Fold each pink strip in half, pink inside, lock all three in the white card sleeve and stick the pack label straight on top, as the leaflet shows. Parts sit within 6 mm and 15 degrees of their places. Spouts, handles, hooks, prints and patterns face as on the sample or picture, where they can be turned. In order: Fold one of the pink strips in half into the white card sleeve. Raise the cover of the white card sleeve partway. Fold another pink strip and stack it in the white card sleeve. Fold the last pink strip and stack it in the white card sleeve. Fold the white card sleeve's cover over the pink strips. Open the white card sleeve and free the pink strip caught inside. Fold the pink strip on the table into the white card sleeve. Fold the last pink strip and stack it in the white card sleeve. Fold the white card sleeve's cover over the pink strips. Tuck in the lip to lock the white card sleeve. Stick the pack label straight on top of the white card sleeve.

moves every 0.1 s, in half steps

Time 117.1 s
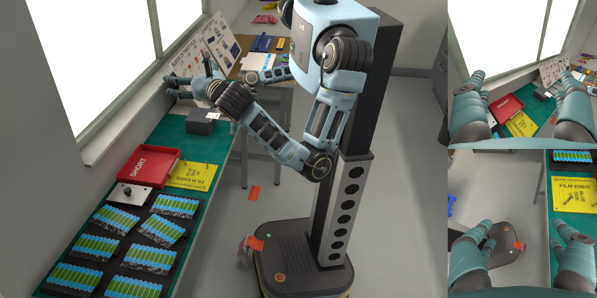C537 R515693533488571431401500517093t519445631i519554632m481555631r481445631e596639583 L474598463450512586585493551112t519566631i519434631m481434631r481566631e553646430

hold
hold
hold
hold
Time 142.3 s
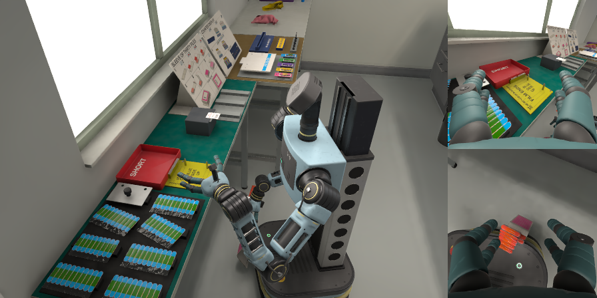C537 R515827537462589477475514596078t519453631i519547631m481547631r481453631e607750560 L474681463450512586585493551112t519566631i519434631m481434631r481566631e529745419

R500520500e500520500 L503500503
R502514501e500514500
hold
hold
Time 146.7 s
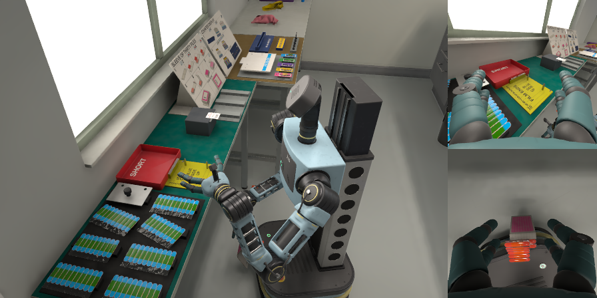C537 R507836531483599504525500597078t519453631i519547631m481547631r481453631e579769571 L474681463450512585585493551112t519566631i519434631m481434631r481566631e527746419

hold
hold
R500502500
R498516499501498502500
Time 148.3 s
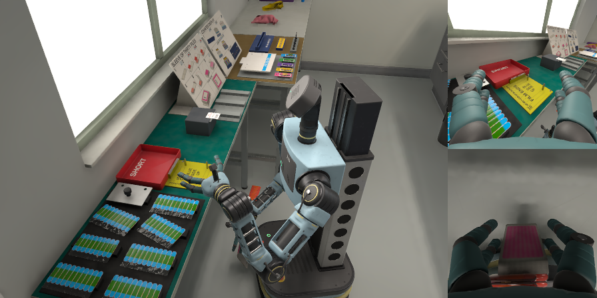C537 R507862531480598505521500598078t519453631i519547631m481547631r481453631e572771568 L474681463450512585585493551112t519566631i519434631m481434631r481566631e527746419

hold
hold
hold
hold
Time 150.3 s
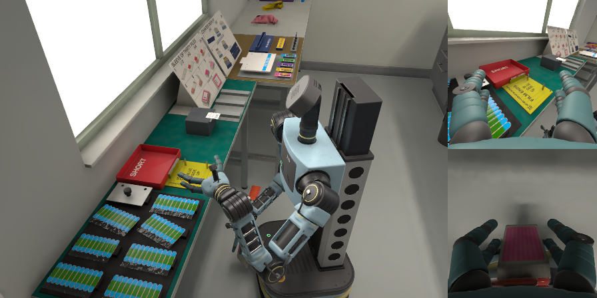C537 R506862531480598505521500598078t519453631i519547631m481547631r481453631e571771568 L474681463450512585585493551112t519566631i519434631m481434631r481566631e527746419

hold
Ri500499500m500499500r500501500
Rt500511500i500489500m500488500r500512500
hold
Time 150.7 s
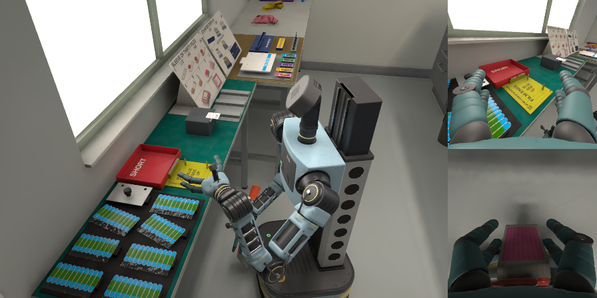C537 R506862531480598505521500598069t519458632i519543631m481543631r481457631e571771568 L474681463450512585585493551112t519566631i519434631m481434631r481566631e527746419

Rt500511500i500489500m500488500r500511500
Rt500511500i500489500m500501500r500498500
Rt500501500i500498500m500497500r500503500
Rt500502499i500494499m500491499r500510499
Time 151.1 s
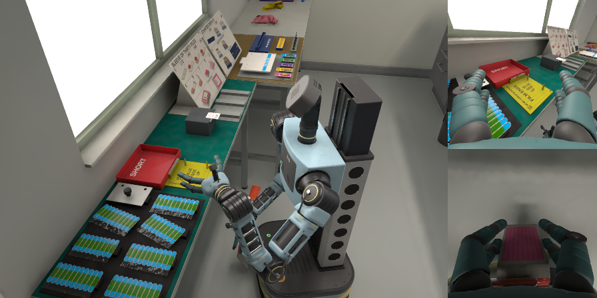C537 R506862531480598505521500598050t519468632i519534631m481542631r481457631e571771568 L474681463450512585585493551112t519566631i519434631m481434631r481566631e527746419

Rt500504498i500490498m500483498r500517498
Rt500508498i500487497m500481498r500519498
Rm500481498r500519498
hold
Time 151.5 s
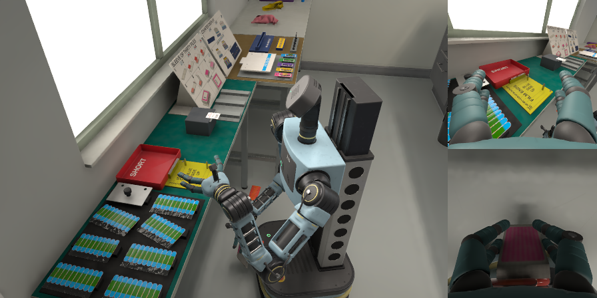C537 R506862531480598505521500598032t519474630i519522629m481541631r481458631e571771568 L474681463450512585585493551112t519566631i519434631m481434631r481566631e527746419

Rt500501500i500498500
hold
hold
hold
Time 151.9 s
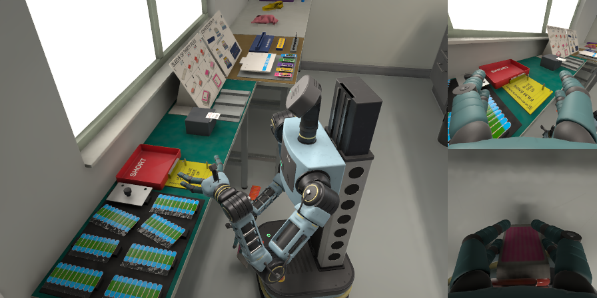C537 R506862531480598505521500598031t519474630i519521629m481541631r481458631e571771568 L474681463450512585585493551112t519566631i519434631m481434631r481566631e527746419

hold
hold
hold
hold
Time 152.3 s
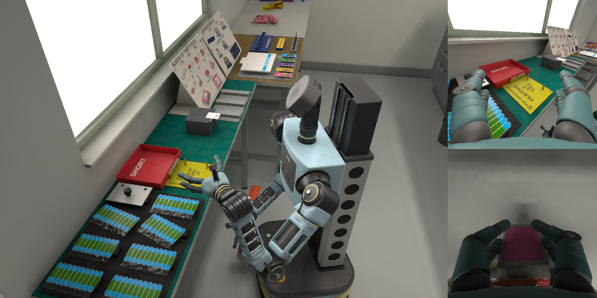C537 R506862531480598505521500598031t519474630i519521629m481541631r481458631e571771568 L474681463450512585585493551112t519566631i519434631m481434631r481566631e527746419

hold
hold
hold
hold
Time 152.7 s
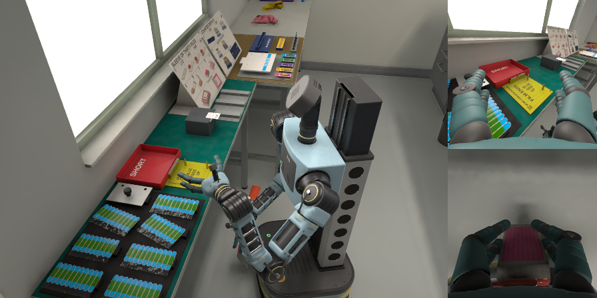C537 R506862531480598505521500598031t519474630i519521629m481541631r481458631e571771568 L474681463450512585585493551112t519566631i519434631m481434631r481566631e527746419

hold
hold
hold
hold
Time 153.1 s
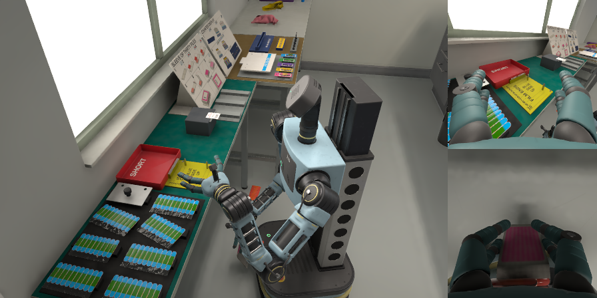C537 R506862531480598505521500598031t519474630i519521629m481541631r481458631e571771568 L474681463450512585585493551112t519566631i519434631m481434631r481566631e527746419

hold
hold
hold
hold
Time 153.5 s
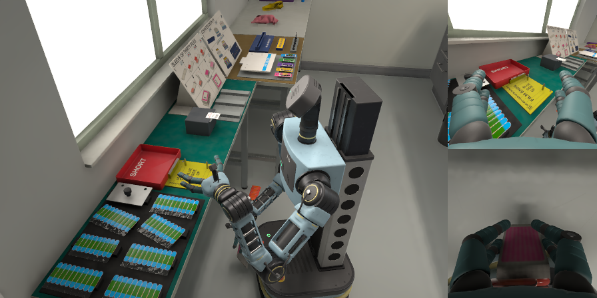C537 R506862531480598505521500598031t519474630i519521629m481541631r481458631e571771568 L474681463450512585585493551112t519566631i519434631m481434631r481566631e527746419

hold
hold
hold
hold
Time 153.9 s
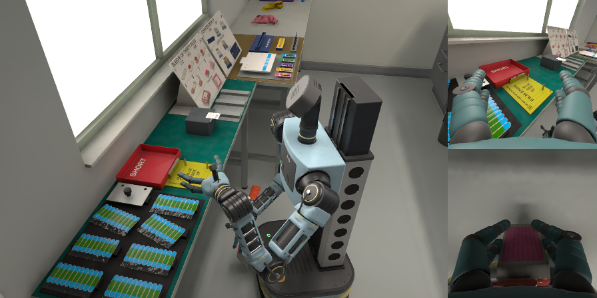C537 R506862531480598505521500598031t519474630i519521629m481541631r481458631e571771568 L474681463450512585585493551112t519566631i519434631m481434631r481566631e527746419

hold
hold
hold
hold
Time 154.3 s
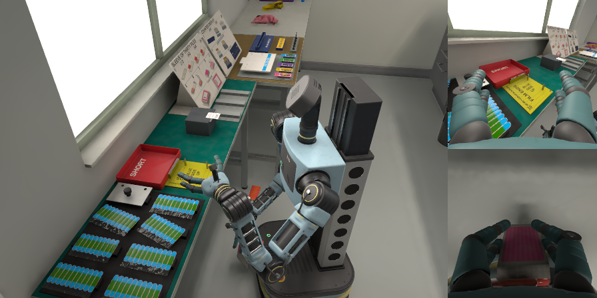C537 R506862531480598505521500598031t519474630i519521629m481541631r481458631e571771568 L474681463450512585585493551112t519566631i519434631m481434631r481566631e527746419

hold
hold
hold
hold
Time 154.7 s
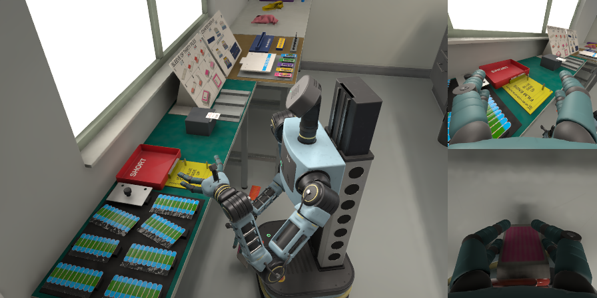C537 R506862531480598505521500598031t519474630i519521629m481541631r481458631e571771568 L474681463450512585585493551112t519566631i519434631m481434631r481566631e527746419

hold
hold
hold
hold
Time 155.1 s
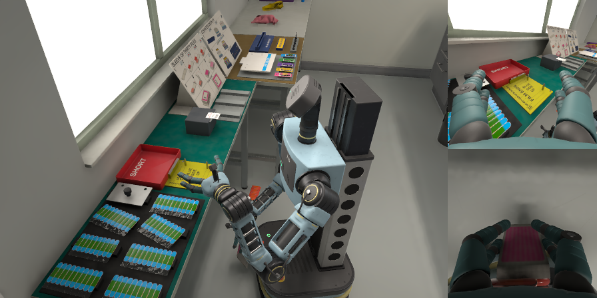C537 R506862531480598505521500598031t519474630i519521629m481541631r481458631e571771568 L474681463450512585585493551112t519566631i519434631m481434631r481566631e527746419

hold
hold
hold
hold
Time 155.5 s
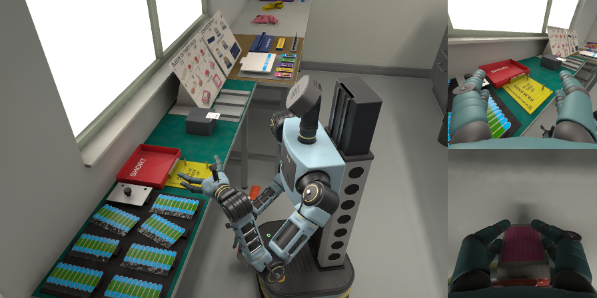C537 R506862531480598505521500598031t519474630i519521629m481541631r481458631e571771568 L474681463450512585585493551112t519566631i519434631m481434631r481566631e527746419

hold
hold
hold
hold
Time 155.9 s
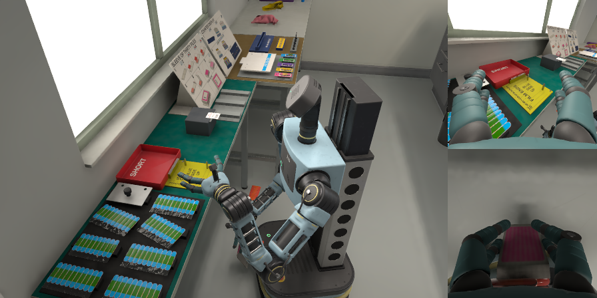C537 R506862531480598505521500598031t519474630i519521629m481541631r481458631e571771568 L474681463450512585585493551112t519566631i519434631m481434631r481566631e527746419

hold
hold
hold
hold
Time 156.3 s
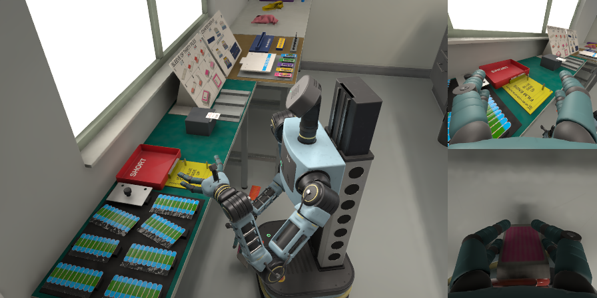C537 R506862531480598505521500598031t519474630i519521629m481541631r481458631e571771568 L474681463450512585585493551112t519566631i519434631m481434631r481566631e527746419

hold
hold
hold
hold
